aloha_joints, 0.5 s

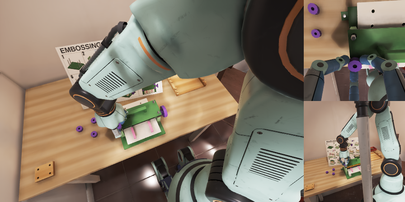R joints -42 5 125 -11 43 172, 261 239 129, 0 -1 -100, -55 -84 0, 25, tips 0 -20 147, 18 10 147, -19 10 147. Torso joints 189. Base. Head -22 60. Camera 39 185 642, 46 -19 -87, -37 -93 0
[-0.726, 0.088, 2.173, -0.187, 0.753, 3.003, 0.18, 0.000, -0.020, 0.147, 0.018, 0.010, 0.147, -0.019, 0.010, 0.147, 0.189, 0.000, 0.000, 0.000, -0.383, 1.048]

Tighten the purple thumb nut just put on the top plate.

[-0.726, 0.076, 2.170, -0.180, 0.768, 2.109, 0.27, 0.000, -0.028, 0.147, 0.024, 0.014, 0.147, -0.023, 0.013, 0.146, 0.189, 0.000, 0.000, 0.000, -0.382, 1.046]
